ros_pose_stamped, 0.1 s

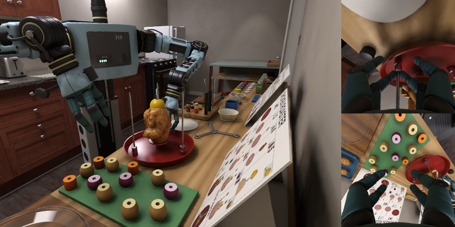R 463 -257 1013, 21 31 -93, -83 56 -1, 52, tips 18 -34 131, 19 34 131, -19 34 131, -19 -34 131. L 342 78 847, -1 -42 -91, 100 -4 1, 60, tips 18 38 131, 19 -38 132, -19 -10 131, -19 10 130. Base. Camera 930 -463 1197, -66 67 -34, 71 70 -2
right_pose: {position: {x: 0.4633, y: -0.2572, z: 1.0134}, orientation: {x: -0.462, y: 0.866, z: 0.088, w: 0.170}}
right_gripper: {position: 0.0515}
right_thumb: {thumb_x: 0.0184, thumb_y: -0.0340, thumb_z: 0.1312}
right_index: {index_x: 0.0186, index_y: 0.0338, index_z: 0.1309}
right_middle: {middle_x: -0.0186, middle_y: 0.0340, middle_z: 0.1308}
right_ring: {ring_x: -0.0186, ring_y: -0.0343, ring_z: 0.1311}
left_pose: {position: {x: 0.3419, y: 0.0777, z: 0.8467}, orientation: {x: 0.706, y: 0.675, z: -0.153, w: 0.150}}
left_gripper: {position: 0.0597}
left_thumb: {thumb_x: 0.0183, thumb_y: 0.0383, thumb_z: 0.1314}
left_index: {index_x: 0.0186, index_y: -0.0376, index_z: 0.1316}
left_middle: {middle_x: -0.0186, middle_y: -0.0096, middle_z: 0.1308}
left_ring: {ring_x: -0.0186, ring_y: 0.0103, ring_z: 0.1301}
base: {forward: 0.0000, left: 0.0000, turn_left: 0.000}

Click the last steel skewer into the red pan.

right_pose: {position: {x: 0.4640, y: -0.2571, z: 1.0135}, orientation: {x: -0.462, y: 0.866, z: 0.088, w: 0.170}}
right_gripper: {position: 0.0518}
right_thumb: {thumb_x: 0.0184, thumb_y: -0.0347, thumb_z: 0.1313}
right_index: {index_x: 0.0186, index_y: 0.0334, index_z: 0.1304}
right_middle: {middle_x: -0.0186, middle_y: 0.0337, middle_z: 0.1308}
right_ring: {ring_x: -0.0186, ring_y: -0.0339, ring_z: 0.1311}
left_pose: {position: {x: 0.3418, y: 0.0777, z: 0.8383}, orientation: {x: 0.706, y: 0.676, z: -0.149, w: 0.146}}
left_gripper: {position: 0.0600}
left_thumb: {thumb_x: 0.0183, thumb_y: 0.0388, thumb_z: 0.1315}
left_index: {index_x: 0.0186, index_y: -0.0371, index_z: 0.1316}
left_middle: {middle_x: -0.0186, middle_y: -0.0088, middle_z: 0.1315}
left_ring: {ring_x: -0.0186, ring_y: 0.0044, ring_z: 0.1291}
base: {forward: 0.0000, left: -0.0001, turn_left: 0.000}
